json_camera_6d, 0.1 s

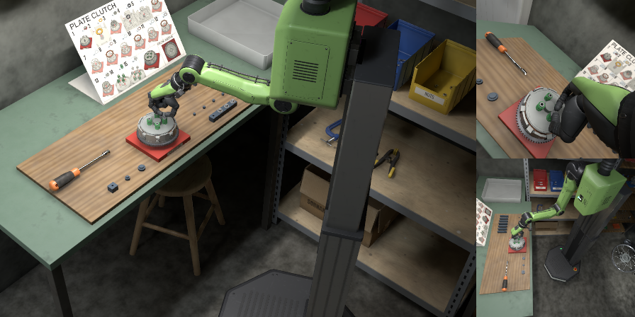R -235 -134 2091, 0 76 65, -91 -27 32, 0, tips 17 35 106, 19 56 108, 7 45 63, -10 43 56. Base. Camera 2317, 4 -73 -69
{"arm": {"position": [-0.235, -0.134, 2.091], "rotation": [-0.418, 0.591, -0.689, -0.908, -0.269, 0.321], "gripper": 0.000, "thumb": [0.017, 0.035, 0.106], "index": [0.019, 0.056, 0.108], "middle": [0.007, 0.045, 0.063], "ring": [-0.010, 0.043, 0.056]}, "base": [0.000, 0.000, 0.000]}

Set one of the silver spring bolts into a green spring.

{"arm": {"position": [-0.235, -0.134, 2.091], "rotation": [-0.419, 0.592, -0.688, -0.908, -0.266, 0.324], "gripper": 0.000, "thumb": [0.017, 0.036, 0.106], "index": [0.019, 0.054, 0.108], "middle": [0.007, 0.045, 0.063], "ring": [-0.010, 0.042, 0.056]}, "base": [0.000, 0.000, 0.000]}
